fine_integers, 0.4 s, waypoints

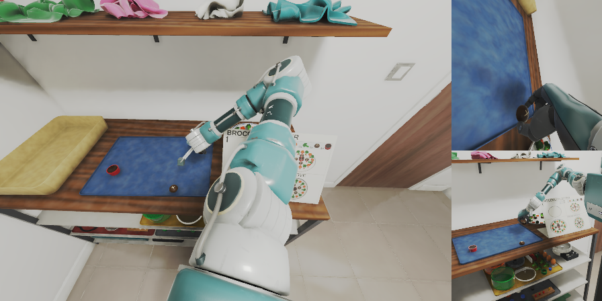R 311 -539 85, -21 -36 -91, 87 -50 0, 19, tips 15 23 124, 15 71 125, 7 44 65, -10 42 58, -21 41 53. Base. Head -76 48. Camera 70 -82 640, 16 -65 -75, -97 -24 0
31053,-53928,8494,24875,14454,-5473,1935,1498,2288,12425,1493,7051,12534,658,4394,6482,-972,4155,5788,-2146,4088,5259,0,0,0,-13255,8374

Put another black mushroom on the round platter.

25409,-63983,15326,28576,7964,-6226,423,1494,2990,12326,1561,6541,12437,658,4398,6576,-1058,4231,5847,-2139,4075,5354,-6,-6,0,-13250,8374
